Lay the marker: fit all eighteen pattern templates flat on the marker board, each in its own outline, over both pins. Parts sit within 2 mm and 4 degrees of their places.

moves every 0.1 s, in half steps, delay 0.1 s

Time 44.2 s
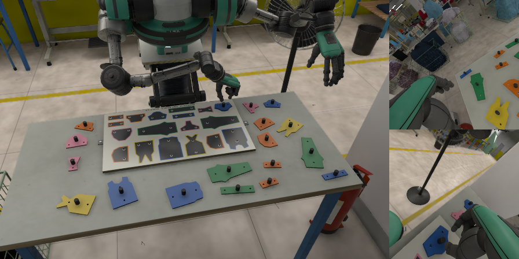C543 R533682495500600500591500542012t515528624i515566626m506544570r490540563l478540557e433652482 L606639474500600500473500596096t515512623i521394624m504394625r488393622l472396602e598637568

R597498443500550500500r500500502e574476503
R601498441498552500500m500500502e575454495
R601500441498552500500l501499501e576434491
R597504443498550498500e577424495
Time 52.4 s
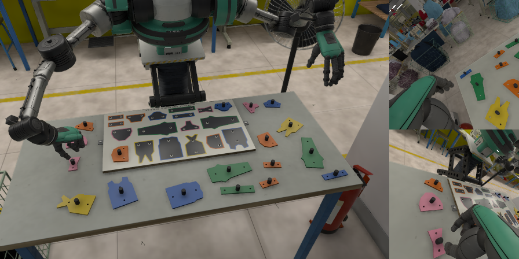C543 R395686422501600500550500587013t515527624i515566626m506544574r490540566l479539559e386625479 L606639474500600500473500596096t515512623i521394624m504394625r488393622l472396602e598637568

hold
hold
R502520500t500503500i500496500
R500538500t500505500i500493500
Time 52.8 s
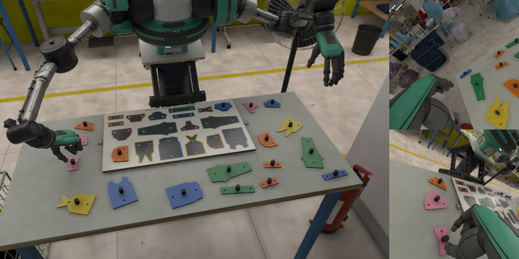C543 R394687422500600499550501587012t515528624i515566626m506543574r490540566l479539559e387626478 L606639474500600500473500596096t515512623i521394624m504394625r488393622l472396602e598637568

R502536502t500505500i500493500
R500520502t500505500i501493500
R500506500500500500500t500505500i501493500
R500502500t500501500i500497499
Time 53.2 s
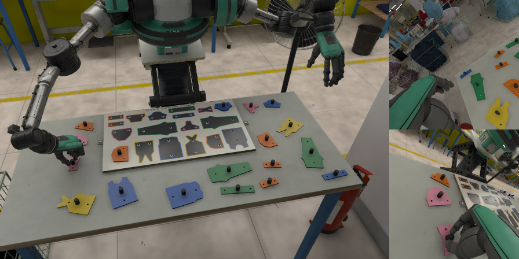C543 R394693422500600500550500587003t515533625i516558627m506543574r490540566l479539559e389628478 L606639474500600500473500596096t515512623i521394624m504394625r488393622l472396602e598637568

Rt501504498i501494497m500500499r500500499
Rt501509497i502490496m500500497r500500497l500500498
Rt501511496i502490496l501500497
Rm500500497r500500497
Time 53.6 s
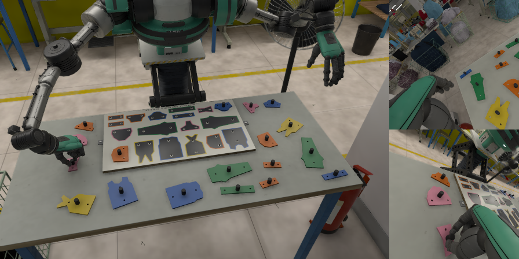C543 R395693422500600500549500587002t515533624i516557625m506544572r490540564l479539558e389628478 L606639474500600500473500596096t515512623i521394624m504394625r488393622l472396602e598637568

R500494500t501510497m500500497r500500497l501501498
R500474500m500500497r500500497l500500498
R502450502m500500497r500500497l500500498
R515438510500506500500m500500497r500500497l500500498
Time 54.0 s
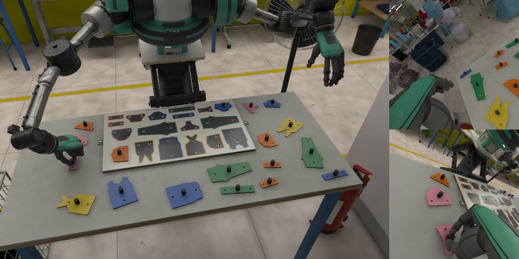C543 R395688422500600499549500587002t515533624i516557625m506544568r490540560l479540555e387626479 L606639474500600500473500596096t515512623i521394624m504394625r488393622l472396602e598637568

R534442522500514500500e451480527
R568464542500528500500m500500497r500501498l500501498e437490541
R598486562500540500500e431500554
R614498574502548498500t502510497m500500497r500501498l500501498e437506557
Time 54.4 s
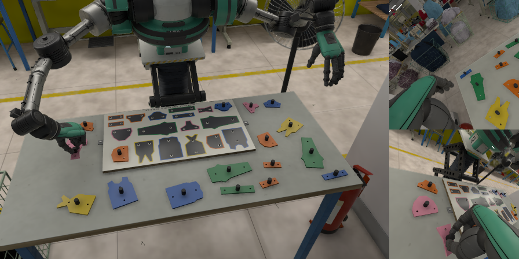C543 R407680429499600499564502577002t515533624i516557625m507544565r490541558l479541552e375624486 L606639474500600500473500596096t515512623i521394624m504394625r488393622l472396602e598637568

R618498576502550496500e448502552
R618500576500550496500e458498546
R618500574500548498500m500501499r499501499l500501499e467496539
R618498574500548498500
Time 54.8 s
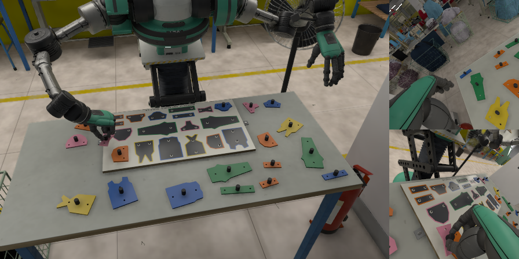C543 R428680443499600499584501555002t515533624i516557625m507544563r490541557l478541551e366624496 L606639474500600500473500596096t515512623i521394624m504394625r488393622l472396602e598637568

R618500574500550496500
R618500574500550496500r500502500
R616500574500548498500
R618498574500548498500
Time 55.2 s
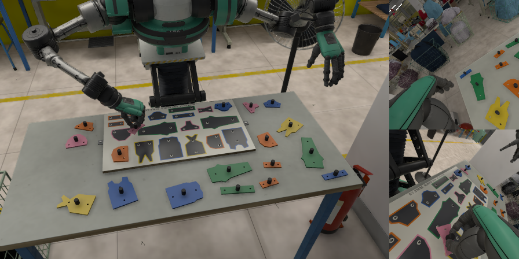C543 R454680459498600500598502520002t515533624i516557625m507545563r490543556l478542551e365625498 L606639474500600500473500596096t515512623i521394624m504394625r488393622l472396602e598637568

R618498574498548498500e525514473
R620500574498548496500
R620500574500548498500
R620498574500548498500
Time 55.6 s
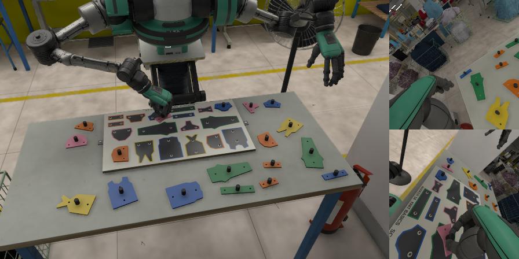C543 R478680474499600500599501487002t515533624i516557625m507545563r490543556l478542551e373630490 L606639474500600500473500596096t515512623i521394624m504394625r488393622l472396602e598637568

R618498574498548498500
R618496572498550498500
R613500569500548498500
R588510555500536498500e623552480
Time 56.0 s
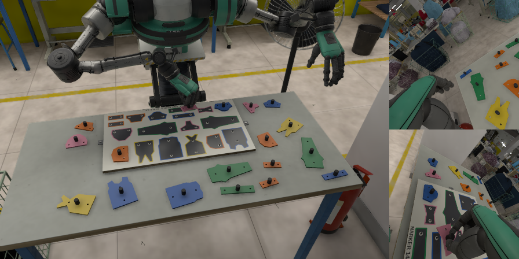C543 R502680488499600500589501455002t515533624i516557625m507545563r490543556l478542551e398644480 L606639474500600500473500596096t515512623i521394624m504394625r488393622l472396602e598637568

R556526537498524500500e581534495
R526534517
R507532505
R500522500
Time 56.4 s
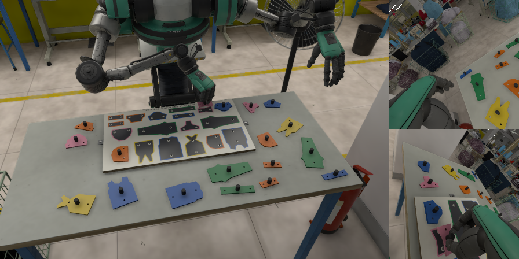C543 R510686493499600500584500445002t515533624i516557625m507545563r490543556l478542551e409649480 L606639474500600500473500596096t515512623i521394624m504394625r488393622l472396602e598637568

hold
hold
hold
hold
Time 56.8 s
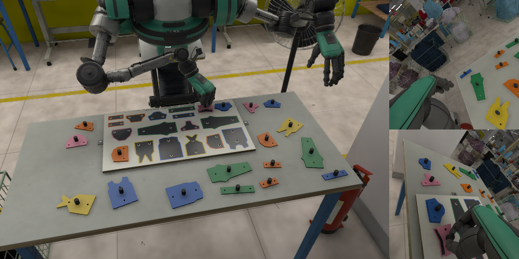C543 R510688493499600499584500446002t515533624i516557625m507545563r490543556l478542551e409649481 L606639474500600500473500596096t515512623i521394624m504394625r488393622l472396602e598637568

R500498502500504500500
R500500502500506500500
R500504502
R500508500
R500510500
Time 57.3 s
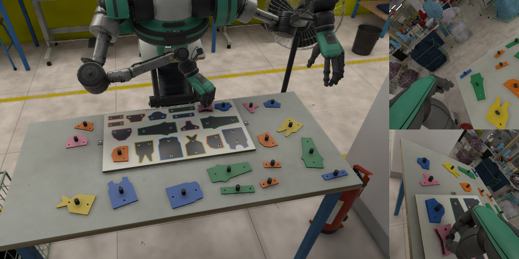C543 R510688493499600500582500443002t515533624i516557625m507545563r490543556l478542551e409650481 L606639474500600500473500596096t515512623i521394624m504394625r488393622l472396602e598637568

R500512500
R500512500
R500510500
hold
